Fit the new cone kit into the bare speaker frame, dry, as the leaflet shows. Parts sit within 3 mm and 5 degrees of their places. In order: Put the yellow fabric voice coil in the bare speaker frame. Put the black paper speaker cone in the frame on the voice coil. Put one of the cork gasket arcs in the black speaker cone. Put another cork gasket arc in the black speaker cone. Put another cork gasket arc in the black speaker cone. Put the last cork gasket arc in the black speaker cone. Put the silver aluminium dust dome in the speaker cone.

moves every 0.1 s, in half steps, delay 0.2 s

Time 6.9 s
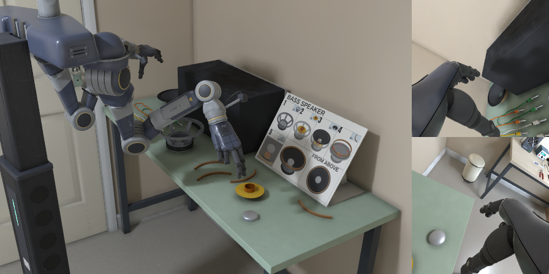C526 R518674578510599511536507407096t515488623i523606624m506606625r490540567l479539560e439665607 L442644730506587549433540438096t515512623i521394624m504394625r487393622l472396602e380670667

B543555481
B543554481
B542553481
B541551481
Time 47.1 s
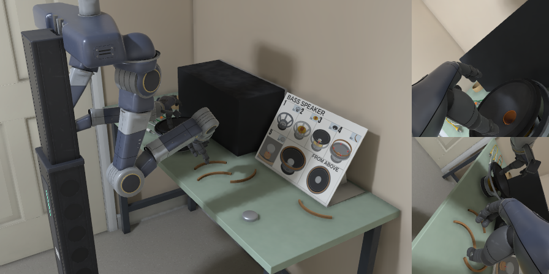C526 R494693620528594521449496586049t515515625i524579625m506578625r490540566l479540559e438673549 L466687701520580556473560425093t515507624i524399625m506399625r490460566l478461559e373666626

L490500530495506504500
L484498554491510507500
L479498572487514506500
L477498581485516506500
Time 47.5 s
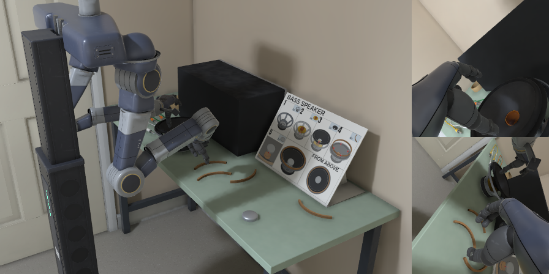C526 R494693620528594521449496586049t515515625i524579625m506578625r490540566l479540559e438673549 L464687707520583553469556424093t515507624i524399625m506399625r490460566l478461559e374666625

L477494583487516506500
L478496579488516508500
L480498576488516508500
L480502576485514506500
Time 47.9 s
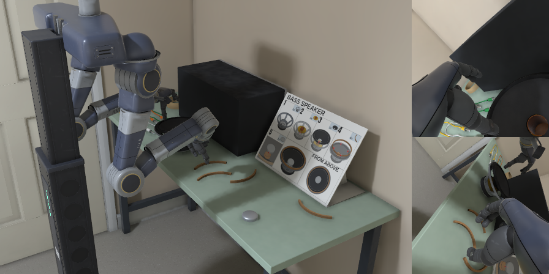C526 R494693620528594521449496586049t515515625i524579625m506578625r490540566l479540559e438673549 L459687725521589541457546423093t515507624i524399625m506399625r490460566l478461559e380670632

L483512565489512505500
L488526541494510502500
L492532517498504501500
L497526503
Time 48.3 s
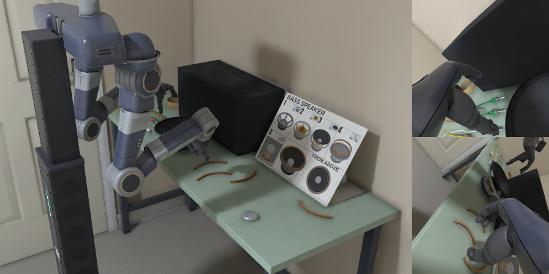C526 R494693621528594520449496586049t515515625i524579625m506578625r490540566l479540559e438673549 L456691739522592532448538424093t515507624i524399625m506399625r490460566l478461559e388673641

L499522498500500500500
L501518496
L503516495
L505508495
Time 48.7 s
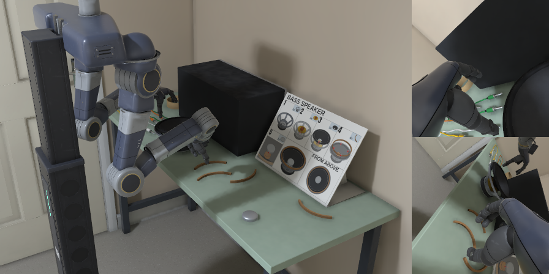C526 R494693620528594521449496586049t515515625i524579625m506578625r490540566l479540559e438673549 L456696739521593531448538424093t515507624i524399625m506399625r490460566l478461559e388673640

L503502495
L503500495
L502500493
L505500495t501501500
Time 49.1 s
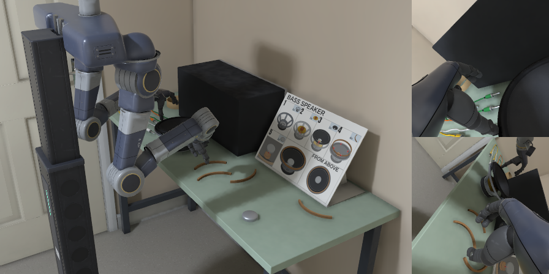C526 R494693620528594520449496586049t515515625i524579625m506578625r490540566l479540559e438673549 L457697738521592531448538424093t514507624i524399625m506399625r490460566l478461559e388673640

L503498495
L499494498500500500500
L496486499
L496476501
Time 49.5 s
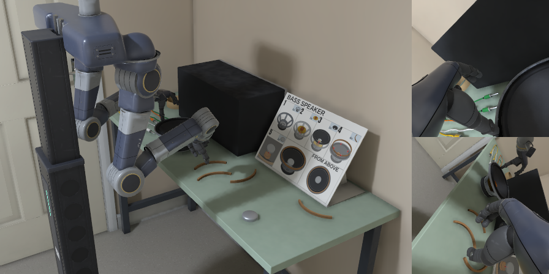C526 R494693620528594520449496586049t515515625i524579625m506578625r490540566l479540559e438673549 L457697738521593531447538424094t515508624i524399625m506399625r490460566l478461559e388673640

L496470501
L496466501
L498470501
hold
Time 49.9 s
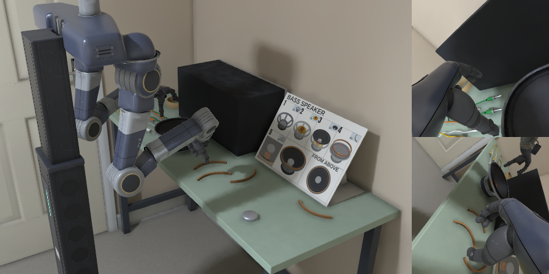C526 R494693620528594521449496586049t515515625i524579625m506578625r490540566l479540559e438673549 L457691738521593531447538424094t515508624i524399625m506399625r490460566l478461559e389673641

L498496499
hold
hold
L514498504502484499500
L527494509506470498500
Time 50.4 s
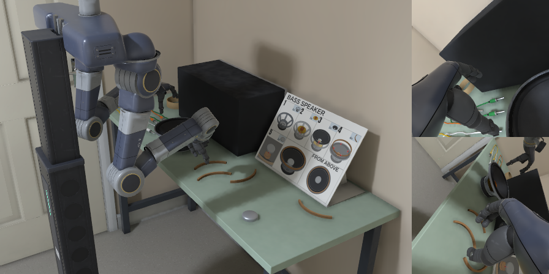C526 R494693620528594521449496586049t515515625i524579625m506578625r490540566l479540559e438673549 L457689738521593531447538424094t515508624i524399625m506399625r490460566l478461559e389674642

L534490511508466500500
L534490511508464500500
L532488512508464498500
L530490512508464498500
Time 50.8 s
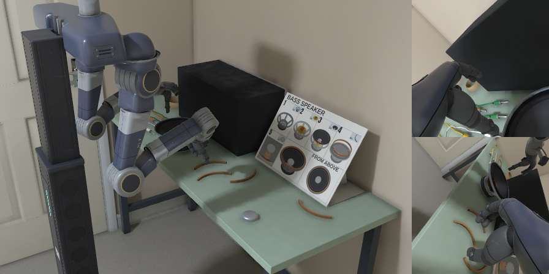C526 R494693620528594520449496586049t515515625i524579625m506578625r490540566l479540559e438673549 L464688741513591540468542415094t515508624i524399625m506399625r490460566l478461559e393675648

L530490512508464498500
L530490512508464498500
L532492512508464498500
L532496512508464498500
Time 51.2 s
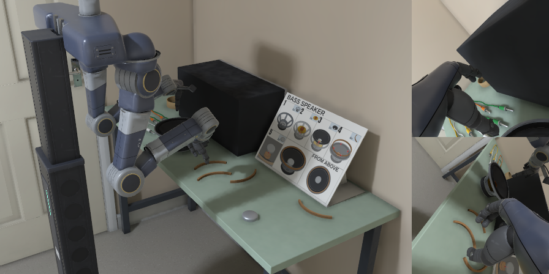C526 R494693620528594521449496586049t515515625i524579625m506578625r490540566l479540559e438673549 L470686744502588547493547412094t515508624i524399625m506399625r490460566l478461559e402675657

L525512510506470498500
L519528507504478499500
L507530502502488499500
L499524498500496500500
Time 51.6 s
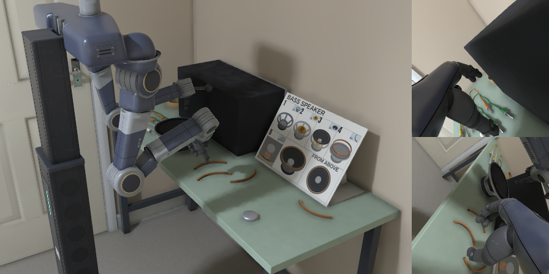C526 R494693620528594520449496586049t515515625i524579625m506578625r490540566l479540559e438673549 L476689747492586550513551415094t515508624i524399625m506399625r490460566l478461559e414672664

L499520496
L499518496500500500500
L496512495
L496506493
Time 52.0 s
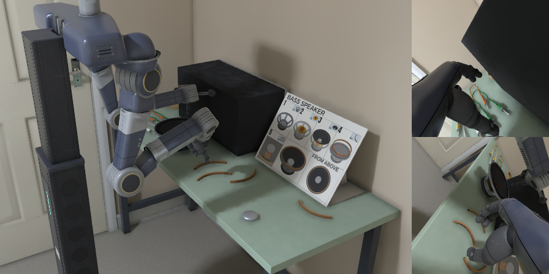C526 R494693620528594521449496586049t515515625i524579625m506578625r490540566l479540559e438672549 L476694747491586551515551416094t515508624i524399625m506399625r490460566l478461559e414672664

L496502493
L496500493
L496498493
L496498493
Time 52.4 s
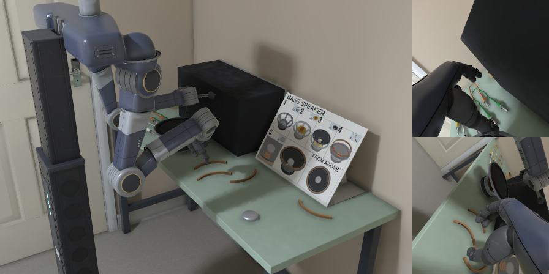C526 R494693620528594521449496586049t515515625i524579625m506578625r490540566l479540559e438673549 L476695745491586550515551416094t515508624i524399625m506399625r490460566l478461559e413672663

L497496497
L500492500
L501482502
L498472501
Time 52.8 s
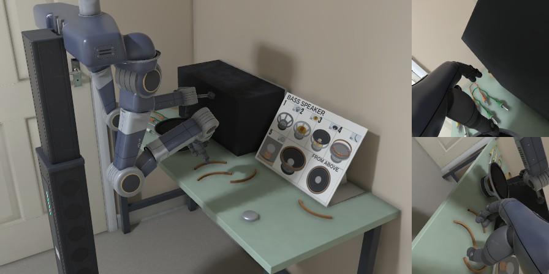C526 R494693620528594521449496586049t515515625i524579625m506578625r490540566l479540559e438673549 L476693745491586550515551416094t515508624i524399625m506399625r490460566l478461559e413672663

L498466501
L499466502
L498480501
hold
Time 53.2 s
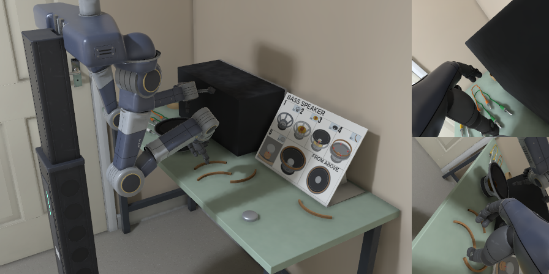C526 R494693620528594521449496586049t515515625i524579625m506578625r490540566l479540559e438673549 L476687745491586550515551415094t515508624i524399625m506399625r490460566l478461559e414672664

L499498498
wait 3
L476500488498504501500
L451500474494510500500
L432498465491516498500
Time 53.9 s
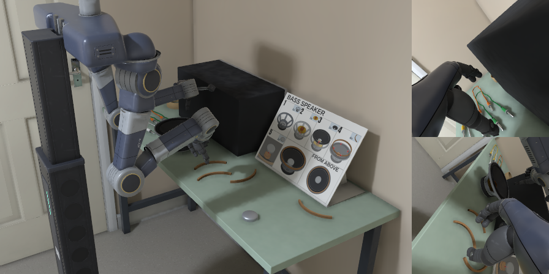C526 R494693620528594521449496586049t515515625i524579625m506578625r490540566l479540559e438673549 L476686745491586550515551415094t515508624i524399625m506399625r490460566l478461559e412673662

L420498458489518499500
L412500454489518499500
L412500454489520499500
L422506459489518499500
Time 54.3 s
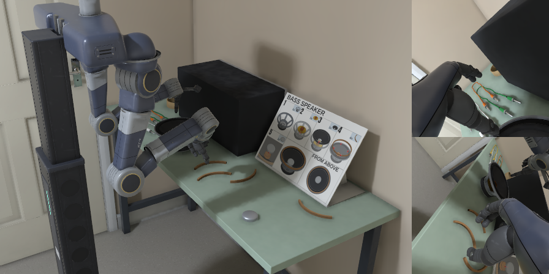C526 R494693620528594521449496586049t515515625i524579625m506578625r490540566l479540559e438673549 L460687737497590545504545411094t515508624i524399625m506399625r490460566l478461559e394675650

L437514468492514500500
L461524478496508501500
L480532489498504501500
L493530496
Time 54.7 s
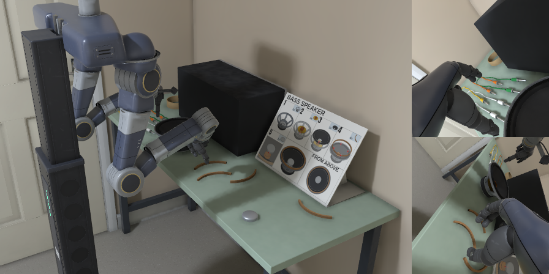C526 R494693620528594521449496586049t515515625i524579625m506578625r490540566l479540559e438673549 L444690728503592538493538408094t515508624i524399625m506399625r490460566l478461559e379671638

L499522498
L501518498
L501516498
L503510497
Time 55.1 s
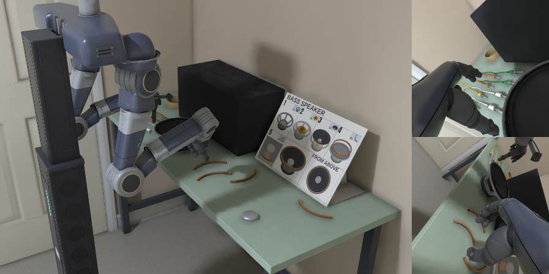C526 R494693620528594520449496586049t515515625i524579625m506578625r490540566l479540559e438673549 L444695727503593538492538408094t515508624i524399625m506399625r490460566l478461559e377670636

L506502498
L506498498
L504498499
L504500499
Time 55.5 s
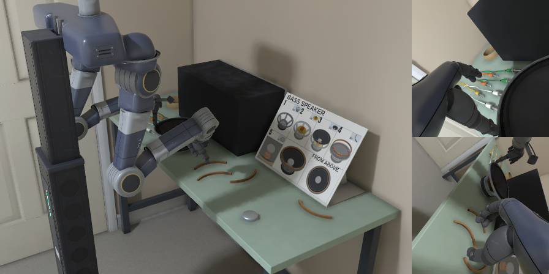C526 R494693620528594521449496586049t515515625i524579625m506578625r490540566l479540559e438673549 L445697727503593538492538408094t515508624i524399625m506399625r490460566l478461559e378671637

L505498496
L501496498
L498492499
L496482499
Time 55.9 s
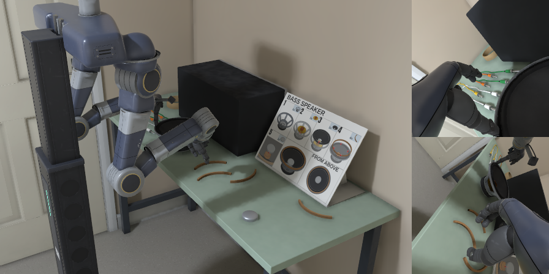C526 R494693620528594521449496586049t515515625i524579625m506578625r490540566l479540559e438673549 L446697727503593538492538408094t515508624i524399625m506399625r490460566l478461559e378671637

L496472499
L496466499
L496468499
L498480499
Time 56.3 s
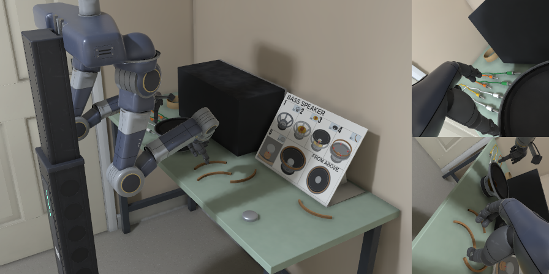C526 R494693620528594521449496586049t515515625i524579625m506578625r490540566l479540559e438673549 L446692727503593538492538408094t515508624i524399625m506399625r490460566l478461559e379671638

hold
hold
hold
L514494519504492499500
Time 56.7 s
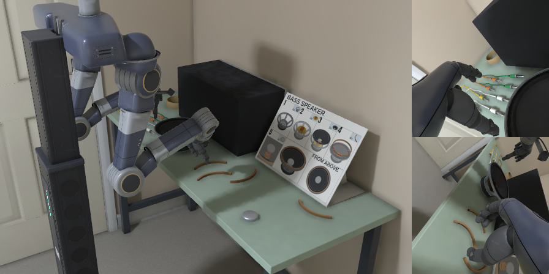C526 R494693620528594521449496586049t515515625i524579625m506578625r490540566l479540559e438673549 L445689727503593538492538408094t515508624i524399625m506399625r490460566l478461559e379671638

L530490541508484500500
L543488559513480501500
L549486565515476500500
L549490563515476500500
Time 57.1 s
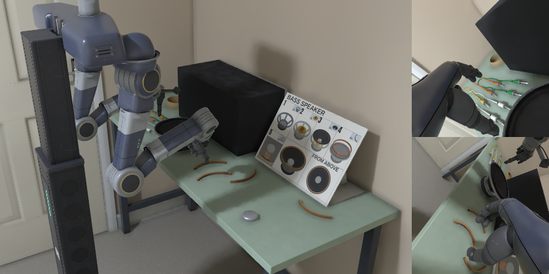C526 R494693620528594521449496586049t515515625i524579625m506578625r490540566l479540559e438673549 L451687735499590543501543410094t515508624i524399625m506399625r490460566l478461559e389674646

L542498555513480501500
L526514534508488500500
L510530514504494499500
L501530502
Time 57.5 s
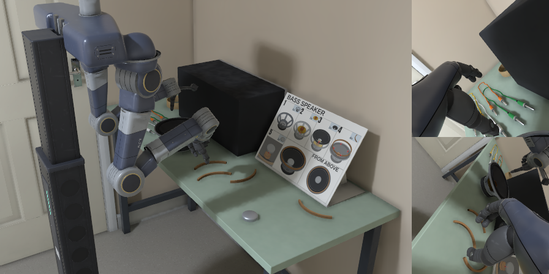C526 R494693620528594520449496586049t515515625i524579625m506578625r490540566l479540559e438673549 L460688748492586550514551415094t515508624i524399625m506399625r490460566l478461559e403674657

L499522498
L499518496
L500516494
L500510494
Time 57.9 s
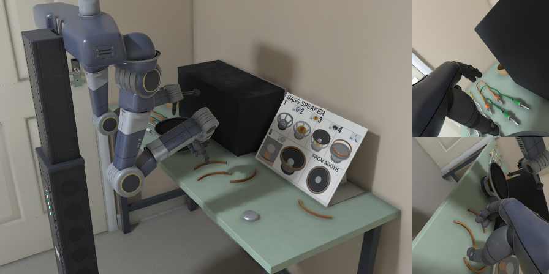C526 R494693620528594521449496586049t515515625i524579625m506578625r490540566l479540559e438672549 L461694748491586550515551415094t515508624i524399625m506399625r490460566l478461559e403674657

L500504494
L500500492
L500498492
L500498492
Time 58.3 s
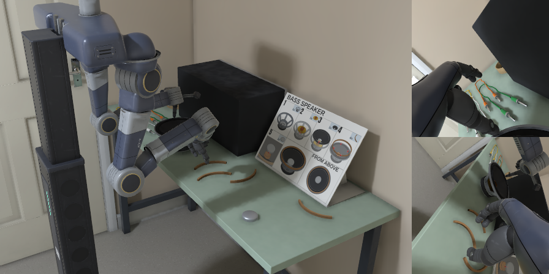C526 R494693620528594521449496586049t515515625i524579625m506578625r490540566l479540559e438673549 L461695747491586550515551415094t515508624i524399625m506399625r490460566l478461559e402675657

L500498494
L499496498
L498490501
L498480501
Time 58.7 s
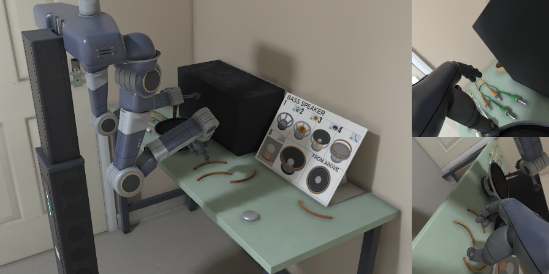C526 R494693620528594521449496586049t515515625i524579625m506578625r490540566l479540559e438673549 L461695746491586550515551415094t515508624i524399625m506399625r490460566l478461559e402675656

L498472501
L498468501
L496468501
L498480501
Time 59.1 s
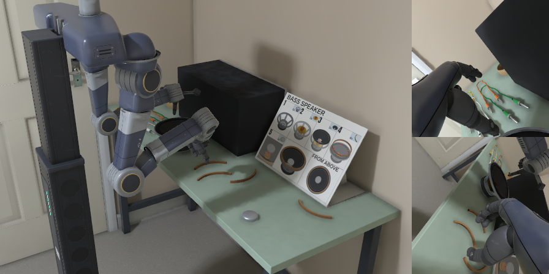C526 R494693620528594521449496586049t515515625i524579625m506578625r490540566l479540559e438673549 L461689746491586550515551415094t515508624i524399625m506399625r490460566l478461559e403674657

L498492501
hold
hold
hold
Rt500497500i499504501m499496498
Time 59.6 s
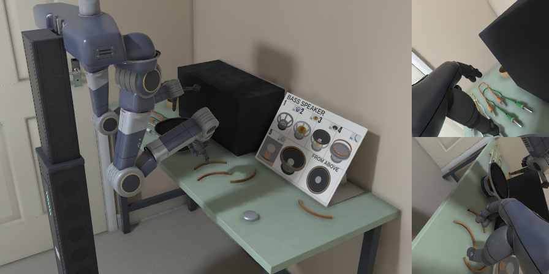C526 R494693620528594521449496586049t515515625i524579625m506578625r490540566l479540559e438673549 L461687746491586550515551415094t515508624i524399625m506399625r490460566l478461559e404674657

Rt500489501i497513501m499480488
Rt500480500i495520500m499471472
Rt500477498i494520498m500473459
Rt500483497i494514497m501485467
Rt500491498
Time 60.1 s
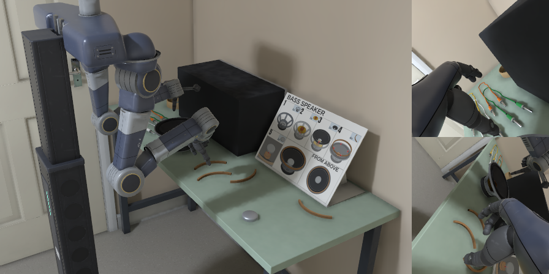C526 R494693620528594521449496586063t515496625i519599626m505548596r490540566l479540559e438673549 L461687746491586550515551415094t515508624i524399625m506399625r490460566l478461559e404674657

Rm501498493
Rm500500495
hold
R503500497500502500500t500510502i500490502
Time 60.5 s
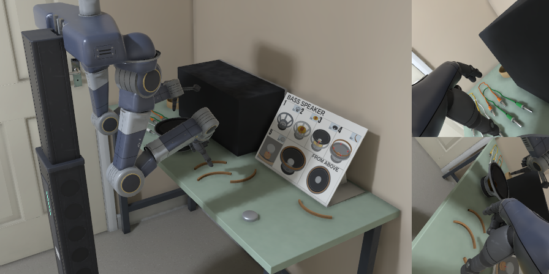C526 R494693620528594521449496586072t515487623i515605624m506543577r490540566l479540559e438673549 L461687746491586550515551415094t515508624i524399625m506399625r490460566l478461559e404674657

R520506490500510500500t500516501i500484500
R541512482499520498500t500515499i500485497
R560518475499528498500t500511494i500488490
R571522470499532498500t500510488i501488484
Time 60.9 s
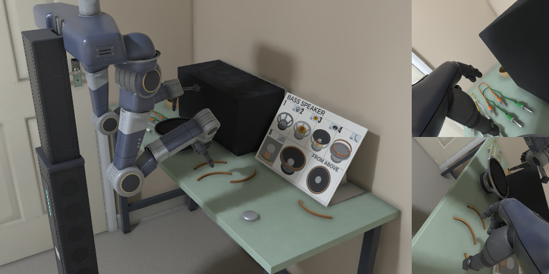C526 R499695618530594518456497590050t515502624i515590624m506543575r490540566l479540559e438673550 L461687746491586550515551415094t515508624i524399625m506399625r490460566l478461559e404674657

R574522469499536498500t500511485i501489487
R578522468498538499500t501511488i501490493
R580524467498536499500t501512493i501491498
R578524468499536498500i501489500
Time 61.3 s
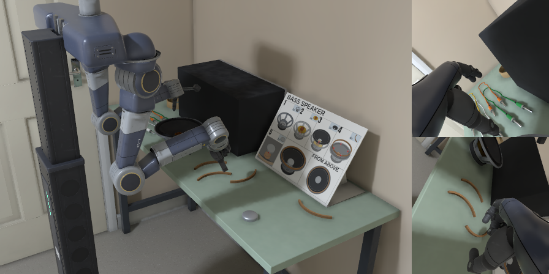C526 R516700611534594508482498598028t516516609i516575608m506543575r490540566l479540559e440674554 L461687746491586550515551415094t515508624i524399625m506399625r490460566l478461559e404674657

R578524466499538496500t501510499i501495500
R578522468497538497500t500505500i500500499
R578522468497536497500t500498500i501498499m500500499
R580524467499536496500t500498500i500497500
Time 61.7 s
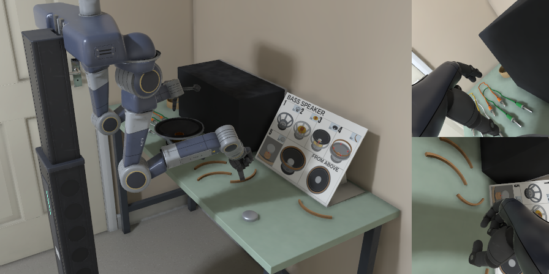C526 R535706604536593497510499599013t517528606i517567608m506543575r490540566l479540559e445675560 L461687746491586550515551415094t515508624i524399625m506399625r490460566l478461559e403674657

R580524467499538498500t501501500
R578522468498538499500t501504500
R580522467497538497500t500501500m500501501
R581522469499536496500t500502499i501497499m500501500r500500499
